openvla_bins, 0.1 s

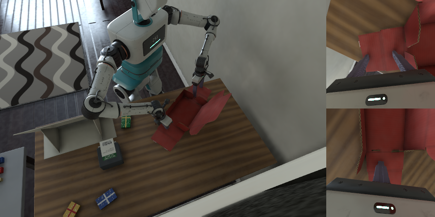R 23 116 1118, 23 47 85, 72 51 -48, 0. L 255 -133 1298, 8 59 81, -56 69 -45, 90. Base. Camera 1042, 3 -52 -85

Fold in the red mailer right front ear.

115 129 127 133 125 132 1 128 128 128 128 128 128 179 128 128 128
